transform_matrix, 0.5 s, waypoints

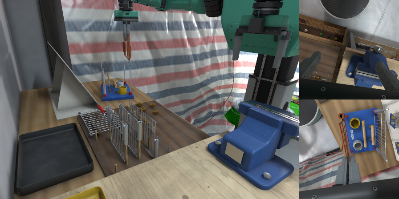R 404 -511 301, 0 -1 -100, 94 -34 0, 2. L 323 100 283, 0 0 -100, 0 100 0, 110. Base. Camera 911 373 387, -55 -74 -39, -81 59 2
right matrix: 0.335 0.942 0.000 0.404 0.942 -0.335 -0.006 -0.511 -0.006 0.002 -1.000 0.301; gripper: 0.002
left matrix: -1.000 0.000 -0.002 0.323 0.000 1.000 0.002 0.100 0.002 0.002 -1.000 0.283; gripper: 0.110
base: 0.000 0.000 0.000

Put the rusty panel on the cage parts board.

right matrix: 0.302 0.953 0.002 0.454 0.953 -0.302 -0.011 -0.446 -0.010 0.005 -1.000 0.327; gripper: 0.000
left matrix: -1.000 0.000 -0.002 0.324 0.000 1.000 0.001 0.100 0.002 0.001 -1.000 0.283
